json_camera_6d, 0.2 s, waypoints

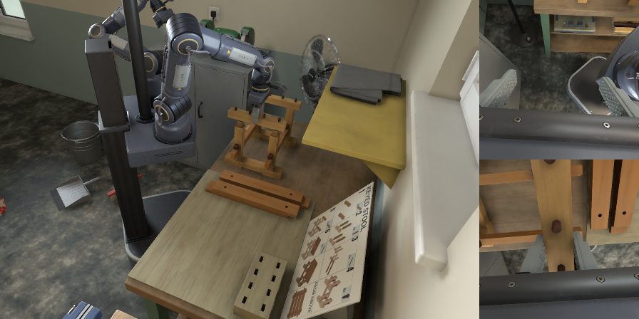R 68 -163 1273, -6 78 62, -37 56 -74, 34. L -321 -626 1642, 51 80 30, -43 55 -72, 110. Base. Camera 928, 5 -78 -62
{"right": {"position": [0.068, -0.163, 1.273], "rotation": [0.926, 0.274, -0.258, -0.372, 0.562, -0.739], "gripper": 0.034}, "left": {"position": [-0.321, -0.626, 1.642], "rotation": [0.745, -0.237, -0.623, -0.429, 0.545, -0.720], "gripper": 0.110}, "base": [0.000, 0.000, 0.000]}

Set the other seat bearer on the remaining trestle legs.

{"right": {"position": [0.075, -0.159, 1.284], "rotation": [0.927, 0.273, -0.259, -0.372, 0.563, -0.738], "gripper": 0.024}, "left": {"position": [-0.321, -0.626, 1.642], "rotation": [0.745, -0.237, -0.623, -0.429, 0.545, -0.720], "gripper": 0.110}, "base": [0.000, 0.000, 0.000]}
